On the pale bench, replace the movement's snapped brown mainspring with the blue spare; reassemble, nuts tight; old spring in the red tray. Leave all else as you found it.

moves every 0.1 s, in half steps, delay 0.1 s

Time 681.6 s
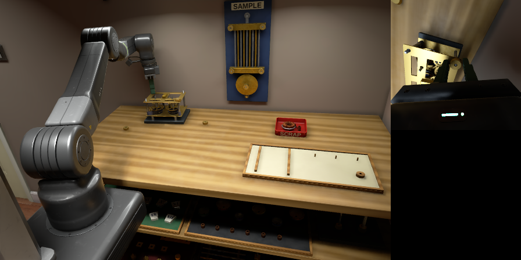C528 R438625576500600500464500593030e418547487

R500498497500390500500
R500498497500390500500
R500500497500390500500
R500498497500390500500
R500498497500390500500
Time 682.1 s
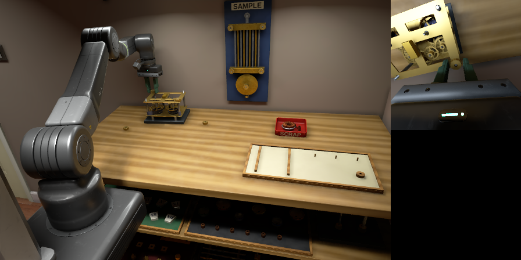C528 R438625576500600500402500518030e418547487

R500498497500392500500
R500498497500392500500
R500498497500390500500
R500498497500390500500
R501498499500390500500
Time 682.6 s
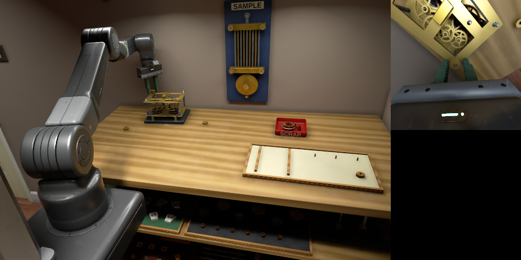C528 R437625576500600500433500426030e418547487

R501498499501398499500
R501498496501436499500
R500496497500476500500
R500498497
hold
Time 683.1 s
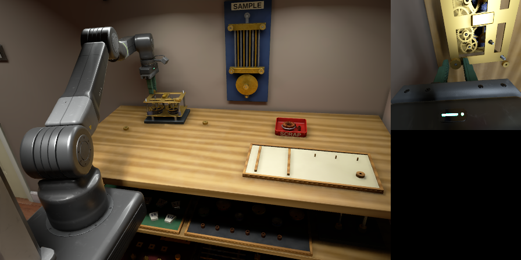C528 R438625576500600500476500403030e418547487

hold
R500498497500500500470
hold
hold
hold
hold
